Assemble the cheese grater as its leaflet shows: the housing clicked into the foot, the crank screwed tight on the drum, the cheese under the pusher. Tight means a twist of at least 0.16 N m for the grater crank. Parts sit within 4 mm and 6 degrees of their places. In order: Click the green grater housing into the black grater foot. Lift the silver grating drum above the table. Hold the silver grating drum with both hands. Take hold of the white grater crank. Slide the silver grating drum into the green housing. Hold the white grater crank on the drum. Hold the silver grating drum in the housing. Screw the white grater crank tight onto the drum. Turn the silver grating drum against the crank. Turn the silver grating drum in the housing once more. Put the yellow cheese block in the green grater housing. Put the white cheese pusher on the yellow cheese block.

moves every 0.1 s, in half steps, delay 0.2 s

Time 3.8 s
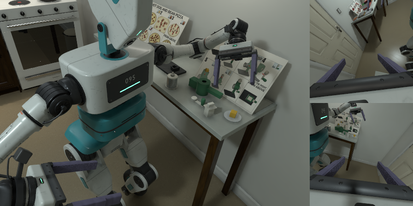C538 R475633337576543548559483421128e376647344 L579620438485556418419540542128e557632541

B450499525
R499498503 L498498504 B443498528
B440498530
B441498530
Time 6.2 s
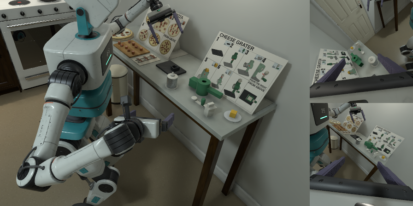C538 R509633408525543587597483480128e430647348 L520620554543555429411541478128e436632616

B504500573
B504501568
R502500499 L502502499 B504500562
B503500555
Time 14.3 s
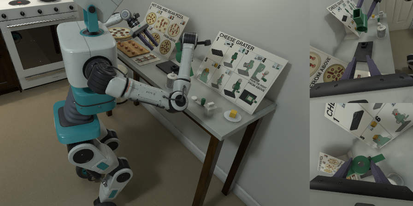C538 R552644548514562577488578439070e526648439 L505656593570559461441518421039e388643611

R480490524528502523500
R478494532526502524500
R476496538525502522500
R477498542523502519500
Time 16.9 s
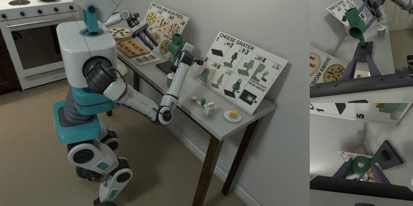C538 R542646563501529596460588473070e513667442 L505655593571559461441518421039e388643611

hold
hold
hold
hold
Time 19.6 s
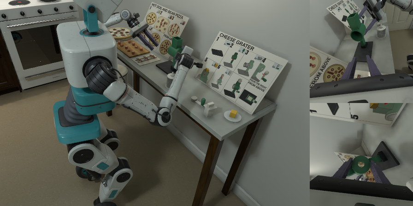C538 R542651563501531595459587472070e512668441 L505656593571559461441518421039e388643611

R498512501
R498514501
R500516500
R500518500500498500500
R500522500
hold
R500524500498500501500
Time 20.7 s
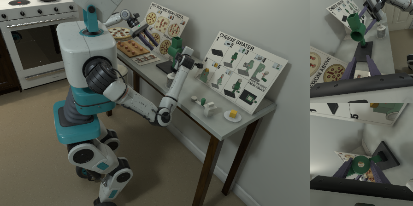C538 R542651563500530596459587473070e512668441 L505656593571559461441518421039e388643611

hold
hold
R502498499
R502496499
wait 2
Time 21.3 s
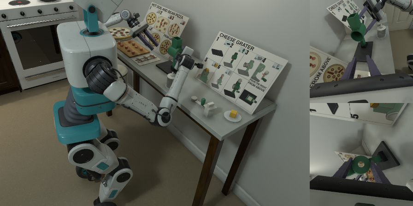C538 R542651563500530596459587473070e512668441 L505656593570559461441518421039e388643611

R501496502500500500518
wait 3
R500502500498500501500
hold
R498496489
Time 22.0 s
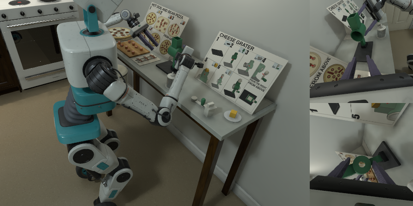C538 R543650563500529596459587473088e512668441 L505656593570559461441518421039e388643611

R499484472
R499480463498498497500
R498486466495496489500
R496494470493492481497
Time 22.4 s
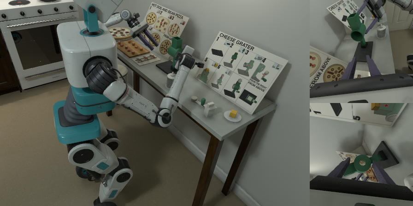C538 R542648559500530595460587472088e513667438 L505656593570559461441518421039e388643611

R492496472489488474500
R491498473488488470500
R491500473487488468500
R493500474487486468500
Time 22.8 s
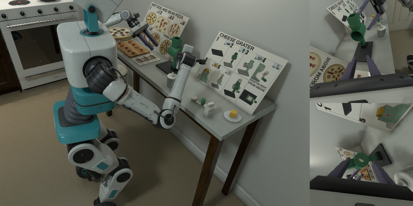C538 R541647552499537593479591464085e516664433 L505656593570559461441518421039e388643611

R493502474487486468500
R492502475487486468500
R494500475486486466500
R494500475486486466500
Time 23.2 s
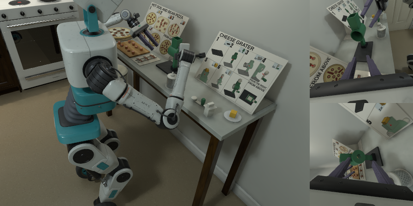C538 R539647546500546589506589454085e520660428 L505656593570559461441518421039e388643611

R494500475487486468500
R493500474486486469500
R493500474486486469500
R494502475487486468500
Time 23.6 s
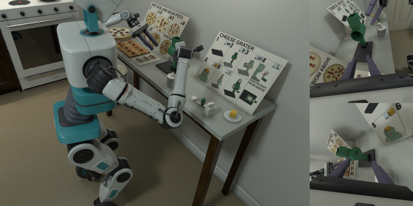C538 R538647541504554584532579448085e523655425 L505656593570559461441518421039e388643611

R493502476487486468500
R492504475487486468500
R487508475487486468500
R486514473487486468500
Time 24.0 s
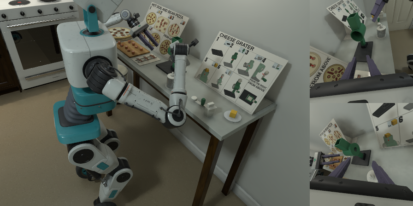C538 R536647535510560579556563446085e524651421 L505656593570559461441518421039e388643611

R484518474487486468500
R483520473487488468500
R482520471487488468500
R484520470487488468500
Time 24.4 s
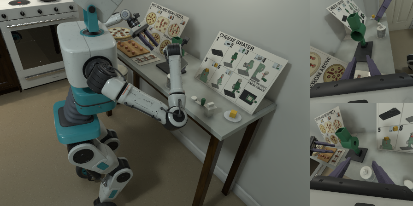C538 R533651529519564574576538447085e524649416 L505656593570559461441518421039e388643611

R483522473489488467500
R482522474489488467500
R484518474488488470500
R488514480490490476500
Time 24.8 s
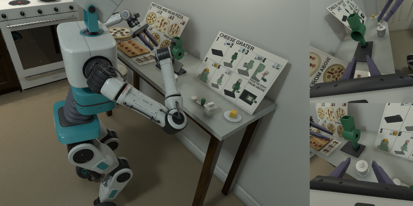C538 R529655523528564571586516452085e523648411 L505656593570559461441518421039e388643611

R491512485493494481500
R494508490495496489500
R497504495
hold
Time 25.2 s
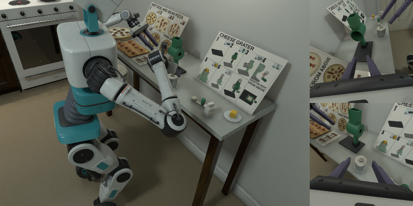C538 R527658520534564569590500456085e523648408 L505656593570559461441518421039e388643611

hold
R506518513
R510538524
R514552531
R515554533
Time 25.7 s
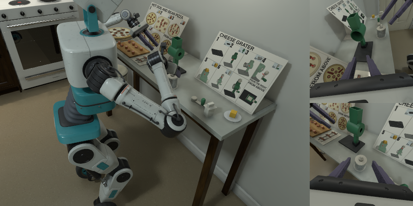C538 R528661521533564569590500456085e522650409 L505656593571559461441518421039e388643611

R514550531
R511542526
R510534520
R507526515500500500460
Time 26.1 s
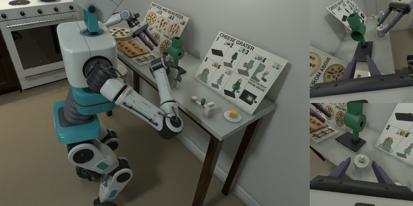C538 R531673529533564569590500457085e520656412 L505656593570559461441518421039e388643611

R505514509500500500460
R502506503500500500460
R500502500500500500460
R500502500500500500490
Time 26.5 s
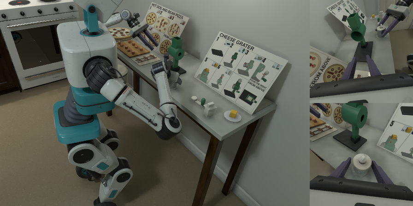C538 R532676531533564569590500457061e519657414 L505656593570559461441518421039e388643611

R500502500500500500490
R500502500500500500490
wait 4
R500484500 L489498481494502494461
R498466501 L474494462488502488500
R489450505504504507500 L462490446482502483500
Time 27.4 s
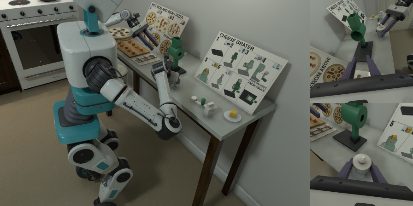C538 R532676531533564569590500457059e519657414 L505656593571559461441518421039e387644610

R476446510508506516500 L456488435478504479500
R467438515512510523500 L462488437474504476500
R460432519514512527500 L473486444474504476500
R454434524513512529500e514486550 L482486448474504476500
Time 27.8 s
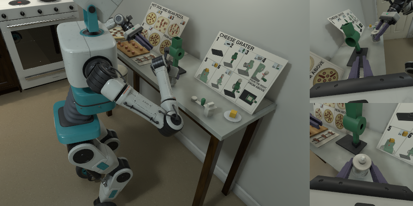C538 R529666532530564571588509454059e522655419 L497654580577542452442514420000e377659598

R450436526513512529500 L488488449474504476500
R445442529513514529500 L491488454474504476500
R440446532514514531500 L493486458475504478500
R436450534514512531500 L494486459475502478500
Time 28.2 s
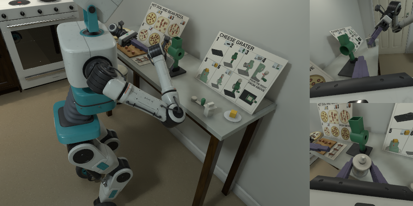C538 R519651537523563574579533448059e524653432 L493651569581517445443509419000e374673582

R437456531514510531500 L494486459474502476500
R443462525513512529500 L492486463474504476500
R452466517513512529500 L489484467475504478500
R461470510515512528500 L487484468475502478500
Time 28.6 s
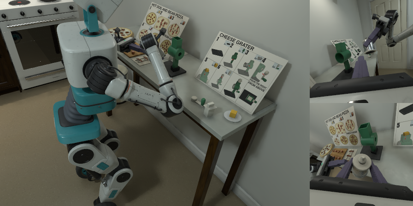C538 R505641544516559579563555446059e522653446 L492648560581491442442503418000e375682566

R472476503515510528500 L483484468474502476500
R478482499511510526500 L480482470474504476500
R483486499509508523500 L478482476475504478500
R487490498508506516500 L478482479478502479500
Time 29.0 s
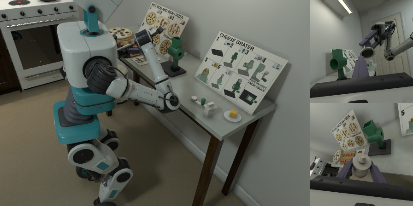C538 R497635546511554584544573448059e519656451 L488644554577466445441498419000e377687549

R492492498506504510500 L480484482479502480500
R495496499503502505500 L483488487483502484500
L488492491489502490500
R500500500 L492496495494502494500
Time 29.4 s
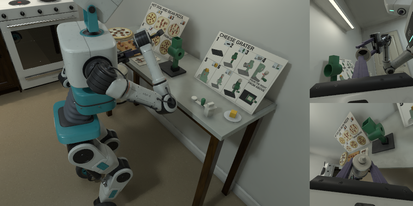C538 R495633546509551586534580450059e517658451 L484640549569446452439493421000e378688536

hold
hold
hold
L514488489501502502500
